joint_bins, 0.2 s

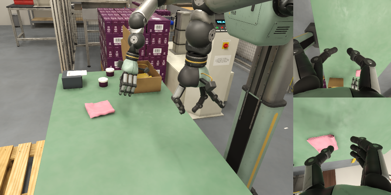R joints 84 26 -105 87 -54 -13 50, 623 -71 134, 28 19 -94, -15 98 16, 43, tips 0 -31 145, 23 30 147, 0 30 146, -23 30 147. L joints 115 52 -125 115 -71 8 -30, 475 296 240, -1 1 -100, 100 1 -1, 24, tips 0 22 145, 23 -103 129, 0 -20 147, -23 -102 129. Torso joints 894. Base. Camera 763 814 587, -24 -84 -48, -97 25 4

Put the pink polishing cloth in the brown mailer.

124 125 127 113 138 132 115 88 128 128 128 128 128 128 128 128 128 128 128 128 128 128 128 128 128 128 128 49 128 128 128 128 128 128 128 128 128 128 128 128 128 128 128 128
